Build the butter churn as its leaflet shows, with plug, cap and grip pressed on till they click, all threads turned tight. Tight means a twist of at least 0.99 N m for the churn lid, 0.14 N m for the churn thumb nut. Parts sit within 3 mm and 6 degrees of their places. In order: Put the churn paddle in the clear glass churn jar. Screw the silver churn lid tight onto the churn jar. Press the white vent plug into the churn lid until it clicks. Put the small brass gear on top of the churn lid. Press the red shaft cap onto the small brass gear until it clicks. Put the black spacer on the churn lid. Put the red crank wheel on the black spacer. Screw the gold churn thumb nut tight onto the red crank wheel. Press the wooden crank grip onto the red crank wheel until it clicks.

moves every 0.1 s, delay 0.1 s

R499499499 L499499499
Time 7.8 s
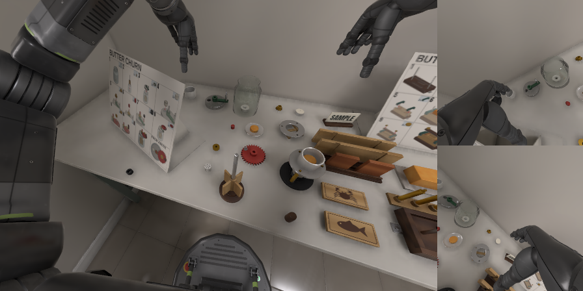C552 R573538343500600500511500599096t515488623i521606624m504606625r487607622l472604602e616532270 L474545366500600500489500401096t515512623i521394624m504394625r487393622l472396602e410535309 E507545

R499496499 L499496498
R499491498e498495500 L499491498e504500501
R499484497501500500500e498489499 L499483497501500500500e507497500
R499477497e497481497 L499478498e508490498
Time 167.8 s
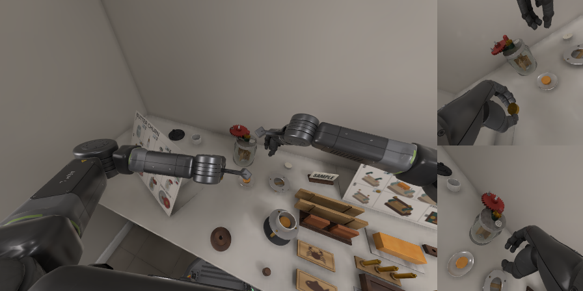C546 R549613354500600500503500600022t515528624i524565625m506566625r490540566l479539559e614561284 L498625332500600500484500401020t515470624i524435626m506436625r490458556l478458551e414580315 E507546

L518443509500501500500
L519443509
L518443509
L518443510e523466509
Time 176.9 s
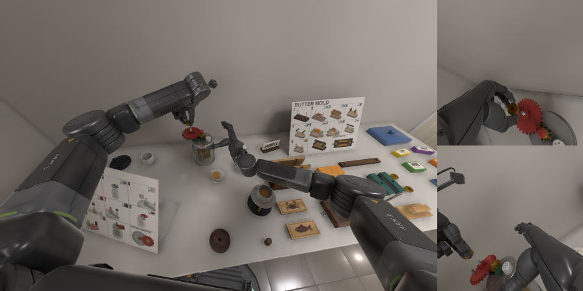C546 R491618377415523547545486588096t515468611i521625612m504625613r487626609l470621588e585594293 L461601386500600500578500437020t515471624i524435626m506436625r490457556l478458551e419562320 E507546

R500540479485507495500e494504500
R500528485490505496500e495501501
R500516491494503498500
hold
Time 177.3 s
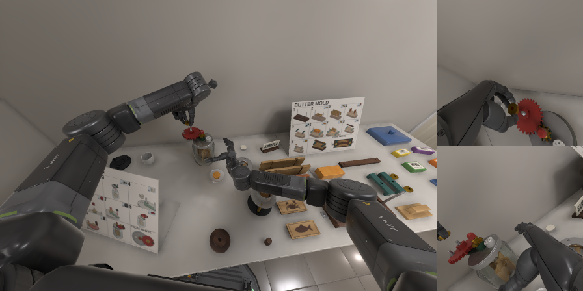C546 R492634370422537550553499585096t515468611i521625612m504625613r487626609l470621588e583596293 L461601386500600500578500437020t515471624i524435626m506436625r490457556l478458551e419562320 E507546

hold
hold
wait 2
R500498498
R500497498
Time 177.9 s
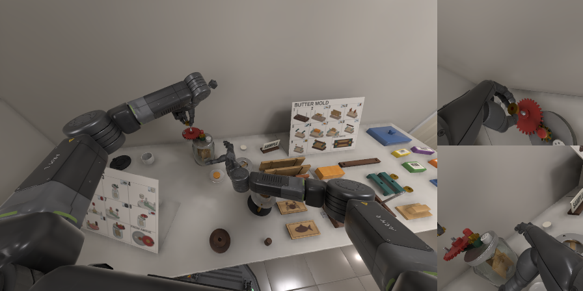C546 R492635370422537550554500584096t515468611i521625612m504625613r487626609l470621588e583596293 L461602386500600500578500437020t515471624i524435626m506436625r490457556l478458551e419562320 E507546

hold
hold
hold
R494504505
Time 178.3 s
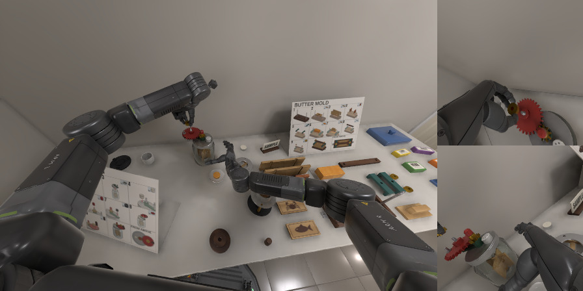C546 R492634370422537550554500584096t515468611i521625612m504625613r487626609l470621588e583596293 L461602386500600500578500437020t515471624i524435626m506436625r490457556l478458551e419562320 E507546

R487510512
R481512515
R480511515
R479510514
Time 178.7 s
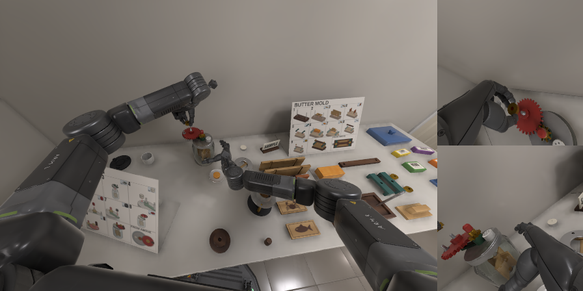C546 R485639375422537550554500584096t515468611i521625612m504625613r487626609l470621588e574598295 L461602386500600500578500437020t515471624i524435626m506436625r490457556l478458551e419562320 E507546

R480509512
R483507510
R487505507
R493503503
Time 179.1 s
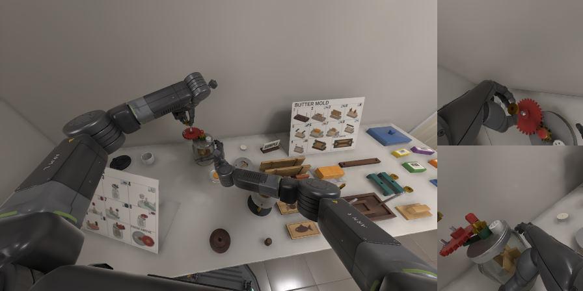C546 R479642380422537550554500584096t515468611i521625612m504625613r487626609l470621588e566600296 L461602386500600500578500437020t515471624i524435626m506436625r490457556l478458551e419562320 E507546

hold
hold
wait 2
R501498500
L501498499
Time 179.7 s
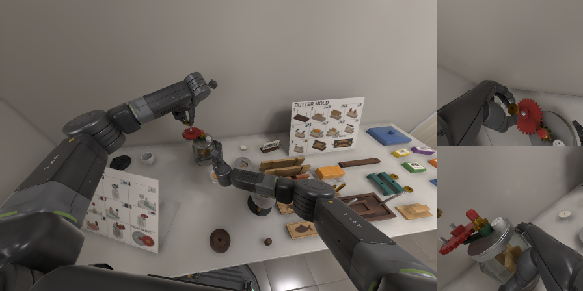C546 R477643380422537550554500584096t515468611i521625612m504625613r487626609l470621588e563601296 L461602386500600500578500437020t515471624i524435626m506436625r490457556l478458551e419562320 E507546

hold
hold
Rt500506504i500494505m500495504r500495504l501497503
hold
Rt500505503i500493505m500495504r500494504l501497503
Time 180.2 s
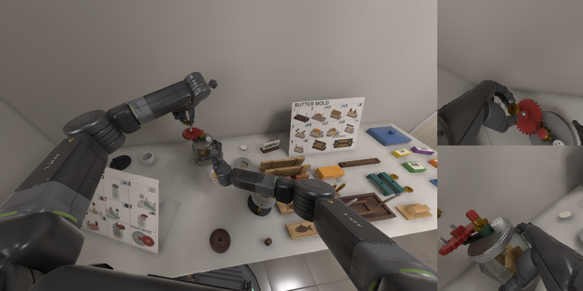C546 R477643381422537550554500584096t515471613i521622614m504623615r487624611l471620589e563600296 L461601386500600500578500437020t515471624i524435626m506436625r490457556l478458551e419562320 E507546

Ri500492505m500495504r500494504l501497503
Ri500493504m500495503r500495504
Rt500501501i500499501m500494504r500495503l500497503
Rt500502502m500495504r500495503l500496503
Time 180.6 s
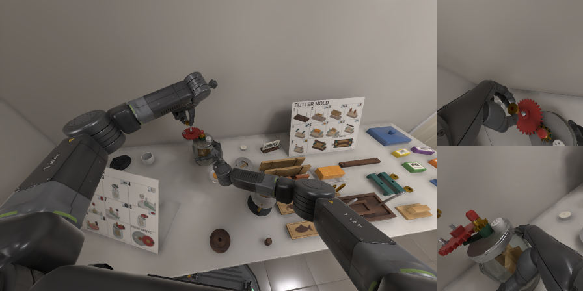C546 R478643381422537550554500584096t515475615i521615619m504617619r487617616l472616593e563600296 L461601386500600500578500437020t515471624i524435626m506436625r490457556l478458551e419562320 E507546

Rt500504502m500495503r500494503l500496503
Rt500505502i500499500m500494503l500496504
Rt500505502m500499500r500496503l500495504
Rt500504502r500496502l500494504
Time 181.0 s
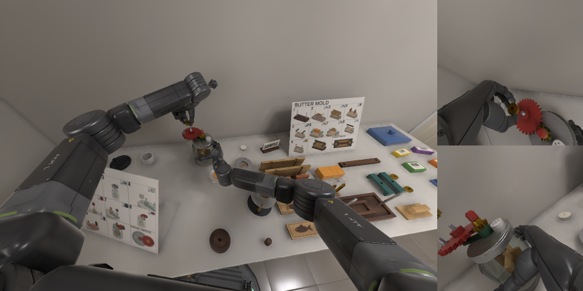C546 R477643381422537550554500584096t515479618i521616619m504613623r487611619l472612597e563600296 L461601386500600500578500437020t515471624i524435626m506436625r490457556l478458551e419562320 E507546

Rt500503502r500501500l500495504
Rr500501499l500495503
Rt500503502l500496503
Rt500504502
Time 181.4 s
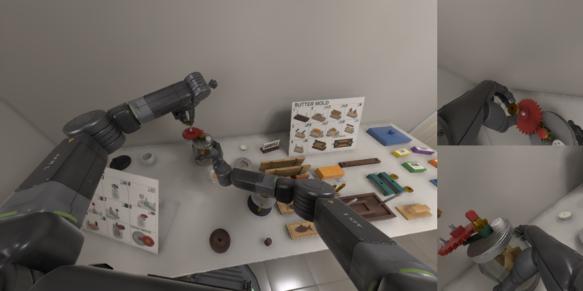C546 R477643381422538550554500584096t515482620i521616618m504614622r487612619l472606601e563600296 L461601386500600500578500437020t515471624i524435626m506436625r490457556l478458551e419562320 E507546

Rt500504502
Rt500503502l500498501
Rt500503501l500497502
Ri500496502m500496501l500504498 Lt503482495i499510497m499507497
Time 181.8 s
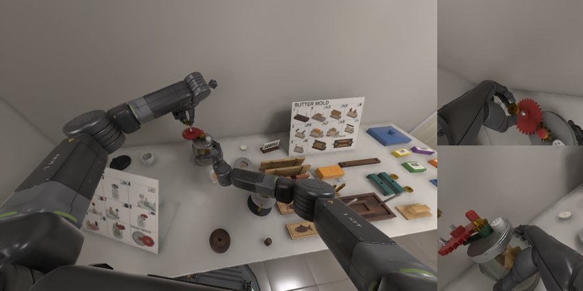C546 R477643380422537550554500584096t515485622i521616618m504614622r487612619l472602604e563601296 L461601386500600500578500437020t515471624i524435626m506436625r490457556l478458551e419562320 E507546

Rt501516503i500490504m500493502r500498501
Rt501527503i500484505m500489502r500496501
Rt501530503i500484505m500488502r500495501
hold
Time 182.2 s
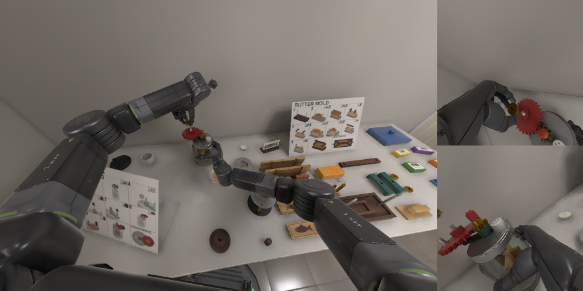C546 R477643381422537550554500584096t515490622i521614619m504613622r487611619l472606601e563601296 L461601386500600500578500437020t515470625i525435626m505436625r490457556l478458551e419562320 E507546

hold
Rr500497501 L502499499
L503501499
L504504499
L504505498
L503504498
